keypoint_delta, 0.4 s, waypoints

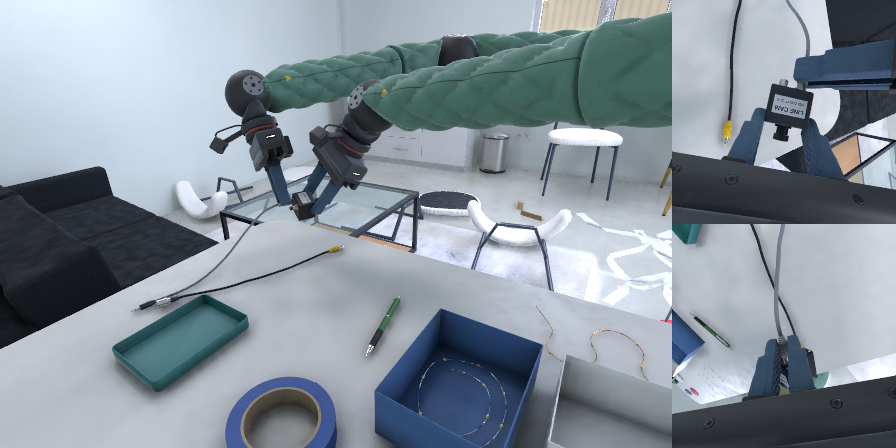R -113 249 681, 27 89 -38, -35 46 82, 9. L -57 257 693, -56 82 11, -40 -39 83, 39. Camera 364, -2 41 91, 100 5 0

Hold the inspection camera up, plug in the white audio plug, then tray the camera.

R500500499506492487494508515 L501500500503503493495495509
